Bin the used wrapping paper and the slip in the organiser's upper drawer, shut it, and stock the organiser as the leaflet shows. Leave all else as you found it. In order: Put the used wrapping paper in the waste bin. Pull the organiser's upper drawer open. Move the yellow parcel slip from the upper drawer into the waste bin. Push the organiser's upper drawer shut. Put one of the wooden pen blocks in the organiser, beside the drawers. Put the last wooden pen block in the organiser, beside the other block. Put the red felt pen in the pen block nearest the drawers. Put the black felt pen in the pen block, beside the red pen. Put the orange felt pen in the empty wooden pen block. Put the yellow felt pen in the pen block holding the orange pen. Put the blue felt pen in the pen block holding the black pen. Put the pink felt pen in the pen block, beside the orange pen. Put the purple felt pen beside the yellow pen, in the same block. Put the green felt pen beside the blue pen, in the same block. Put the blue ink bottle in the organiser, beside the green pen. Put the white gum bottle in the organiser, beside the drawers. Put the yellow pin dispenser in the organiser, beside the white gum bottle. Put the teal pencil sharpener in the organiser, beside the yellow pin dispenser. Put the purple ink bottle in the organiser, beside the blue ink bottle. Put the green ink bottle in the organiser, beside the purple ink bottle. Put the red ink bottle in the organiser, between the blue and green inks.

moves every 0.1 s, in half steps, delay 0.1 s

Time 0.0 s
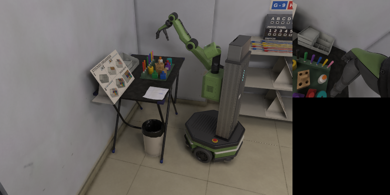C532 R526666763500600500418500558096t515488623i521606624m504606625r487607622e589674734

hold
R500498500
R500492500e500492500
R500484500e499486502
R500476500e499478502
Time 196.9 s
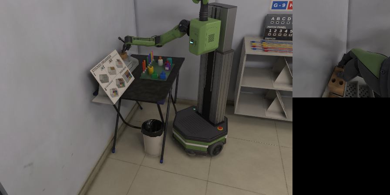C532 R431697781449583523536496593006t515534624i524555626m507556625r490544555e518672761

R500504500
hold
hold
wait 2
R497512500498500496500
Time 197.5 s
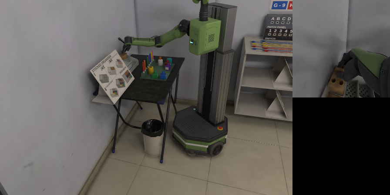C532 R431699781450583523536496593006t515534624i524555626m507556626r490544555e518672761

R496526502495500494500
R496534502495500494500
R499536502
R500534500498498499500
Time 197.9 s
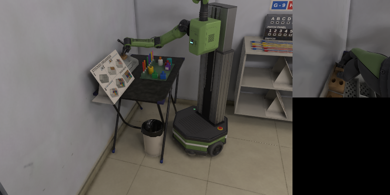C532 R430704781453586520536498593006t515534624i524555626m507556626r490544555e517673759

R501534498497498500500
R500528500
R500518500
R500508500
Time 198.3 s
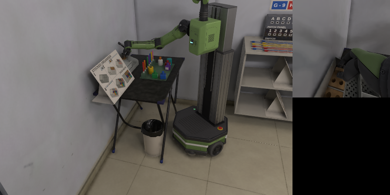C532 R430711782453586518535499594006t515534624i524555626m507556625r490544555e518675758

hold
hold
hold
hold
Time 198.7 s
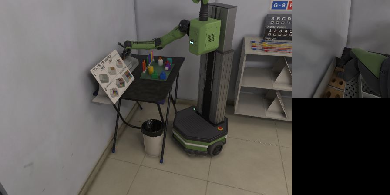C532 R431712781453586518535499594006t515534624i524555625m507555625r490544555e518676758

Rt502515495i498493497m499493496
Rt499500500i500499500m500499500
Rt500499500i500502500m500502500
Rt500498500i500503500m500503500
Rt501498500i500504500m500504500
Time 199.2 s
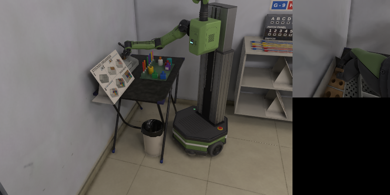C532 R431712781453586518535499594009t515531625i525556626m507556626r490544555e518676758

Rt500495500i500507500m500509500r500499502
Rt500497500m500510500r500499505
Rt500500499m500509500r500499505
Rt500502500i499501500m499506500r500499505
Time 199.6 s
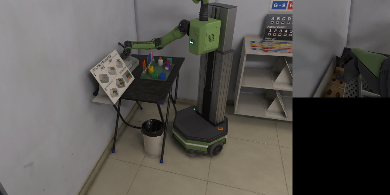C532 R431712781453586518535499594020t515528625i524563625m507563625r490543558e518676758

Rr500499505
R498490499r500498504
R498470499500502500500m500502501r500499503
R499450494502504501500
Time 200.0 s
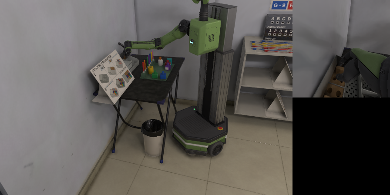C532 R431711781453586519535499594021t515529625i524564626m506567625r490541564e518675758

R500442490500504503500m500497501
R497438476503498507500m500496500
R496428458502492514500
R494424442504482518500
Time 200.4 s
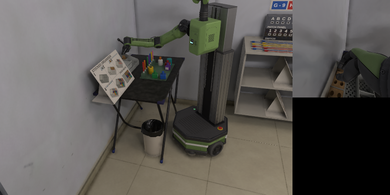C532 R430700779451585520536499593020t515529625i523564626m506565626r490541566e516673759

R492428435506472519500
R490440434508466516500
R491452437510464514500
R491460440509464511500
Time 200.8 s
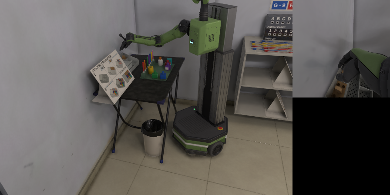C532 R428685766438577514519498598020t515529625i523564626m506564625r490541566e518671762

R492466443510464510500
R494470442511464508500
R496472443514464508500
R498474444514464508500
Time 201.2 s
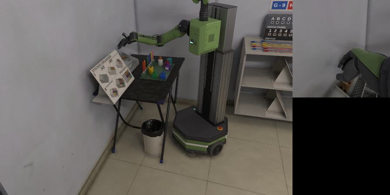C532 R426677754430571503494490599020t515529625i523564626m506564625r490541566e520671764

R498476444514464508500
R500476444514464508500
R502478442515464506500
R503480443517464507500
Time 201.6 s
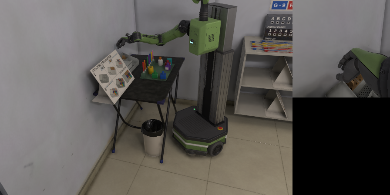C532 R426671742427568492469479593020t515529625i523564626m506564625r490541566e522670767

R505480445516464509500
R509480445516466509500
R510482444517466507500
R510482444519466508500
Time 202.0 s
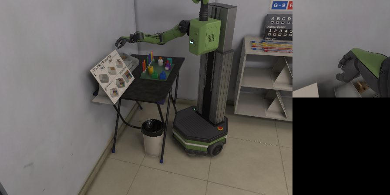C532 R427667730427566481449466579020t515529625i523564626m506564625r490541566e524669769

R512484445517466510500
R515484447517466510500
R518486447517466510500
R520486448517468510500
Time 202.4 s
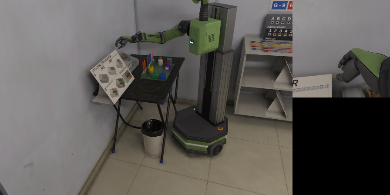C532 R430663718428564472435452559020t515529625i523564626m506564625r490541566e526668772

R521488449519468511500
R523488450519468511500
R524488449519468511500
R526488450518468513500
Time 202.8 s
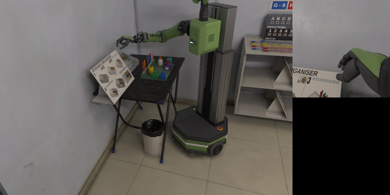C532 R434660707431563465428440535020t515529625i523564626m506564625r490541566e527665774

R528490454518468513500
R528490456520468514500
R530492458520468514500
R530492458520468514500
